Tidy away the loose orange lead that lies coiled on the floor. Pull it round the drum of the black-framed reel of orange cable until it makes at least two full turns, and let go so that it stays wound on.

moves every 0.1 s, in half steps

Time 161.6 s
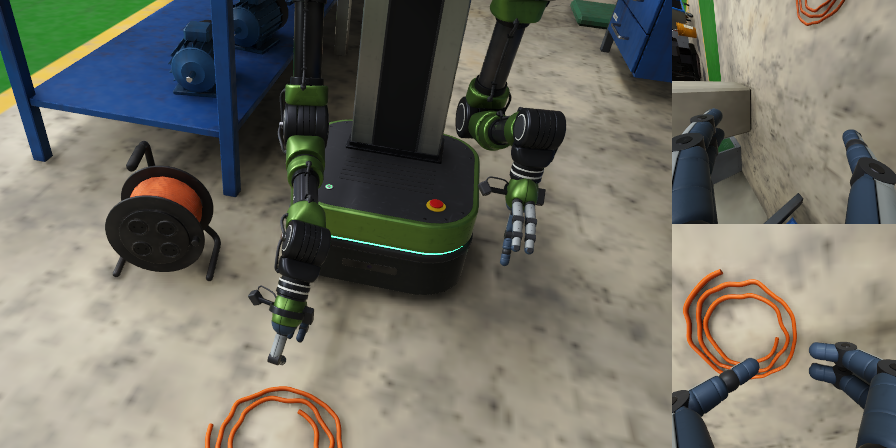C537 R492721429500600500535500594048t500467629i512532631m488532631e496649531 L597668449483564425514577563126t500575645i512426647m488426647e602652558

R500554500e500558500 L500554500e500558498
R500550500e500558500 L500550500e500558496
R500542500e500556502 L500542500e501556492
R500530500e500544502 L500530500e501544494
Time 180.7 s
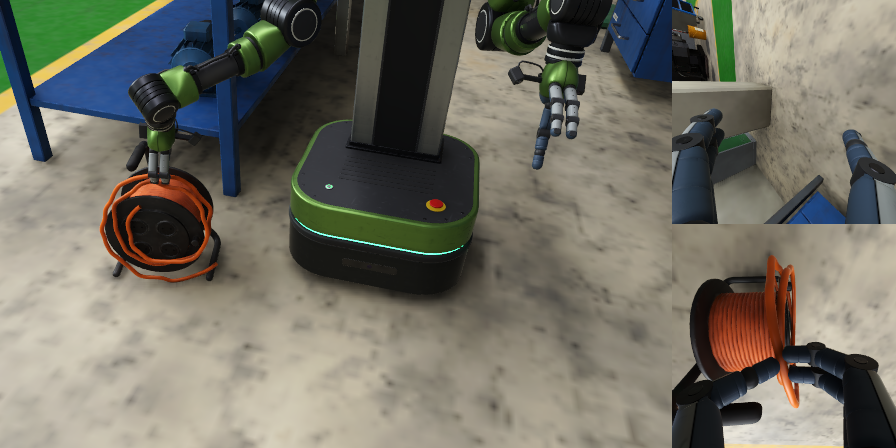C537 R416681518492599494506495400004t500487628i512507629m488511629e486598555 L597609449483564425514577563126t500575645i512426647m488426647e602596557

R517510562502484516500t500518487
R511514560502486514500
R506516555501488512500
R502520551501490512500
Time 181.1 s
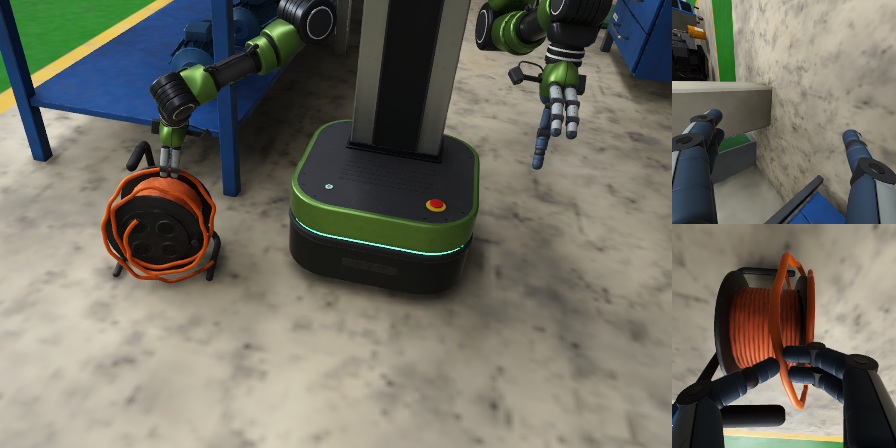C537 R417683528483598494515497401004t500487628i512507629m488511629e494599561 L597609449483564425514577563126t500575645i512426647m488426647e602596557

R497520546501492512500
R493522541501496512500
R487520539501500512500
R482522534501504512500
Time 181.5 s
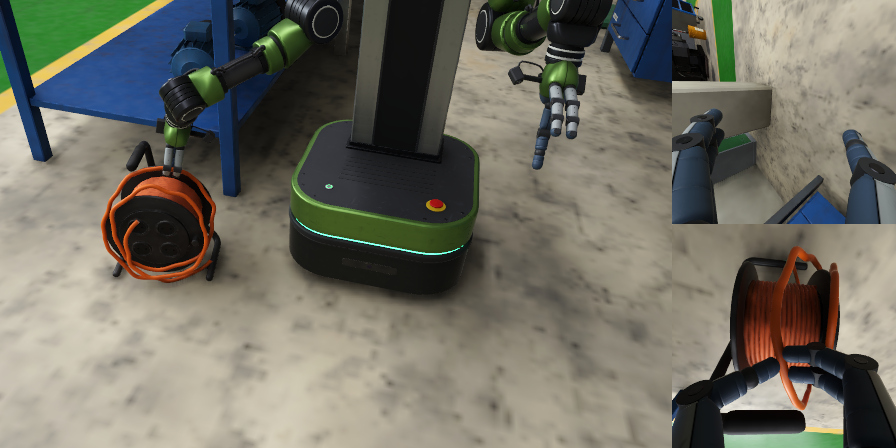C537 R416687535478597494517498401004t500487628i512507629m488511629e498598564 L597609449483564425514577563126t500575645i512426647m488426647e602596557

R476520529502508514500
R473520525504514517500
R471518521504518517500
R472516517506520519500
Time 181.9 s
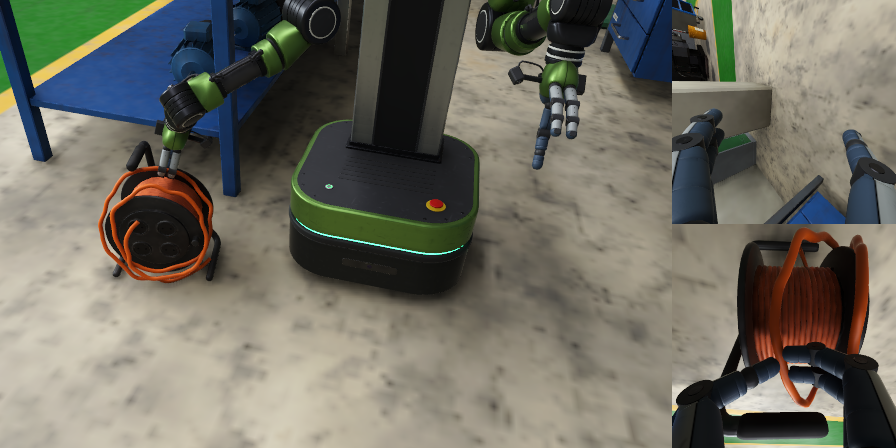C537 R412690539470595498510501400005t500487628i512507629m488511629e496598563 L597609449483564425514577563126t500575645i512426647m488426647e602596557

R472514513508520519500
R475512511510522521500
R477510507510522521500
R479508506510522521500
